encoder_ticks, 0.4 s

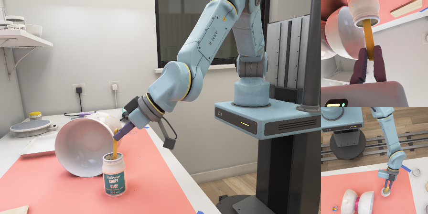R joints -48 54 -18 87 120 -36 -49, 664 306 905, 73 -27 -63, 35 93 1, 13. Torso joints 525. Camera 697 818 1078, -25 -94 -21, -96 27 -5
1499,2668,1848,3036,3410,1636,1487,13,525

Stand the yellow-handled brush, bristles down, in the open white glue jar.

1478,2685,1826,3041,3390,1635,1531,0,525
